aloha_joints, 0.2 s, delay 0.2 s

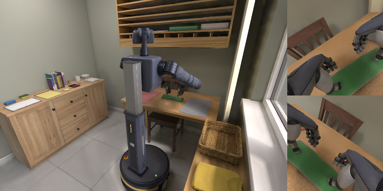R joints 55 28 -78 74 51 -42 40, 618 -77 106, -10 20 -97, 96 28 -4, 40, tips 15 19 124, 21 75 125, 4 75 125, -13 75 122, -28 77 109. L joints 64 25 -95 78 39 -44 76, 610 52 106, -5 -22 -97, -100 6 4, 40, tips 15 -19 124, 21 -74 125, 4 -75 125, -13 -75 121, -27 -77 109. Torso joints 763. Base. Camera -924 -710 788, 74 55 -39, 59 -81 -3
[1.119, 0.444, -1.653, 1.362, 0.672, -0.762, 1.320, 0.42, 0.015, -0.019, 0.124, 0.021, -0.074, 0.125, 0.004, -0.075, 0.125, -0.013, -0.075, 0.121, -0.027, -0.077, 0.109, 0.966, 0.486, -1.360, 1.287, 0.889, -0.727, 0.697, 0.42, 0.015, 0.019, 0.124, 0.021, 0.075, 0.125, 0.004, 0.075, 0.125, -0.013, 0.075, 0.122, -0.028, 0.077, 0.109, 0.763, 0.000, 0.000, 0.000]

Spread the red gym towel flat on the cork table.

[1.154, 0.457, -1.677, 1.398, 0.692, -0.776, 1.338, 0.71, 0.015, -0.002, 0.124, 0.021, -0.091, 0.125, 0.004, -0.092, 0.125, -0.013, -0.090, 0.122, -0.027, -0.091, 0.109, 0.997, 0.503, -1.384, 1.320, 0.903, -0.742, 0.721, 0.71, 0.015, 0.002, 0.124, 0.021, 0.092, 0.125, 0.004, 0.092, 0.125, -0.013, 0.090, 0.122, -0.028, 0.092, 0.108, 0.763, 0.000, 0.000, 0.000]
